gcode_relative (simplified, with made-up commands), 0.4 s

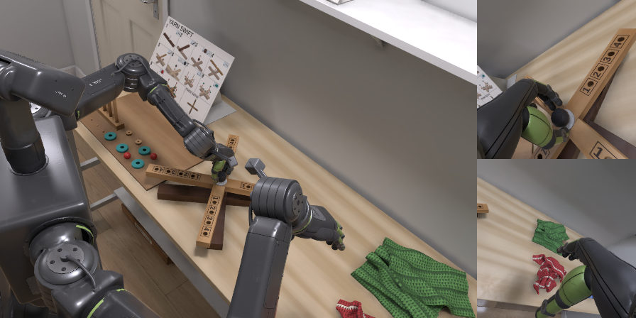R 459 -316 366, 0 0 -100, 100 0 0, 96, tips 15 -12 123, 21 106 124, 4 106 125, -13 107 122, -28 104 102. L 515 141 115, 0 0 -100, -88 -48 0, 39, tips 15 -20 124, 24 -74 125, 7 -73 125, -10 -41 66, -22 -39 59. Base. Camera 74 -659 1023, 39 63 -67, 89 -45 9

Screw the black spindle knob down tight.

T1 G91 G1 X0.1 Y-0.3 Z-0.1
T2 G91 G1 X-1.6 Y-0.9 Z-0.5 A0.2 B0.0 C23.9 S28.7
T2 M100 (thumb) -0.2 -4.4 0.0
T2 M100 (index) 0.0 4.7 0.0
T2 M100 (middle) 0.0 5.1 0.0
